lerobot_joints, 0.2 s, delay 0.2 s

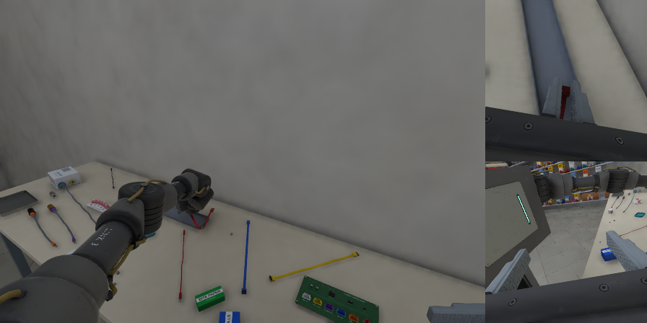R joints 55 36 -30 119 -62 45 -109, 373 -82 306, -47 88 -10, 88 47 2, 110. L joints 81 42 -97 37 -54 -41 -30, 671 709 52, 24 74 -62, 95 -31 0, 13. Torso joints 685. Base. Camera 128 51 598, 77 51 -38, 55 -83 0
{"right_j1.pos": 55.1, "right_j2.pos": 36.4, "right_j3.pos": -29.8, "right_j4.pos": 118.6, "right_j5.pos": -61.9, "right_j6.pos": 45.3, "right_j7.pos": -109.0, "right_grip.pos": 100, "left_j1.pos": 81.3, "left_j2.pos": 42.0, "left_j3.pos": -97.1, "left_j4.pos": 36.6, "left_j5.pos": -53.9, "left_j6.pos": -40.5, "left_j7.pos": -29.7, "left_grip.pos": 12, "t1.pos": 685.2, "forward.pos": 0.0, "left.pos": 0.0, "turn_left.pos": 0.0}

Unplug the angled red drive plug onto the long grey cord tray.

{"right_j1.pos": 55.1, "right_j2.pos": 36.4, "right_j3.pos": -29.8, "right_j4.pos": 118.6, "right_j5.pos": -61.9, "right_j6.pos": 45.3, "right_j7.pos": -109.0, "right_grip.pos": 100, "left_j1.pos": 79.2, "left_j2.pos": 41.2, "left_j3.pos": -97.2, "left_j4.pos": 34.9, "left_j5.pos": -51.6, "left_j6.pos": -39.8, "left_j7.pos": -30.1, "left_grip.pos": 0, "t1.pos": 685.2, "forward.pos": 0.0, "left.pos": 0.0, "turn_left.pos": 0.0}
